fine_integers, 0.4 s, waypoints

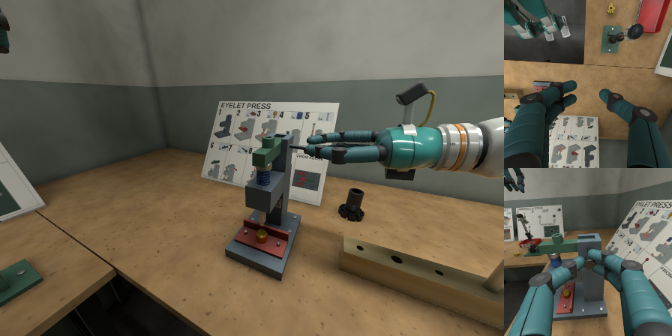R 492 -37 199, 29 95 -14, 95 -30 0, 6, tips 0 -13 145, 12 8 145, -12 13 146. L 337 328 338, 1 -2 -100, 25 97 -1, 33, tips 0 25 145, 12 -24 147, -12 -25 147. Base. Head 11 23. Camera 194 18 281, 90 17 -39, 19 -98 0
49188,-3685,19905,-15460,-11317,-13420,613,0,-1280,14477,1152,793,14533,-1152,1293,14644,33735,32831,33827,4011,31045,-253,3278,0,2543,14519,1152,-2419,14651,-1151,-2470,14702,0,0,0,1910,4009

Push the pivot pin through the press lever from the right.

49402,-2736,19969,-15462,-11315,-13431,0,0,-80,13977,1151,646,14468,-1151,-107,14043,33731,32829,33819,4010,31047,-255,3289,0,2577,14510,1151,-2369,14643,-1151,-2480,14697,2,-20,-2,1907,4008
